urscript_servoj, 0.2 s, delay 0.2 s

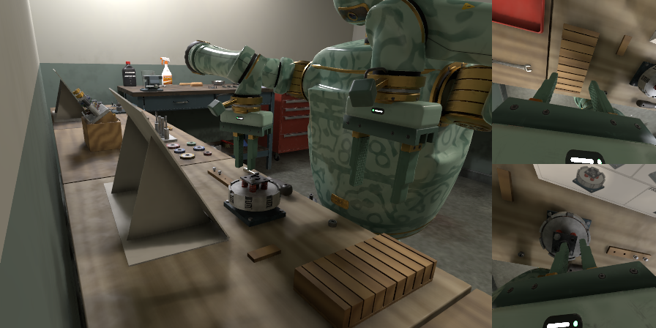R joints 115 29 -95 122 -112 101 34, 403 -76 117, 1 2 -100, 44 -90 -1, 22. L joints 121 64 -88 132 149 -121 -70, 385 255 178, 1 0 -100, 0 -100 0, 60. Torso joints 230. Base. Camera 764 516 342, -50 -81 -31, -86 52 2
servoj([2.0095, 0.5077, -1.6622, 2.1252, -1.9617, 1.7702, 0.5992]) # right
rq_move(204) # right
servoj([2.1068, 1.1212, -1.5409, 2.2978, 2.5936, -2.1057, -1.2205]) # left
rq_move(116) # left
set_torso([0.230])
set_base([0.000, 0.000, 0.0000])

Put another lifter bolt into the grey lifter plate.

servoj([2.1362, 0.8619, -1.7859, 2.3305, -1.9215, 1.7372, -0.2914]) # right
servoj([2.1076, 1.1199, -1.5412, 2.2981, 2.5941, -2.1063, -1.2187]) # left
set_base([0.000, 0.000, 0.0001])
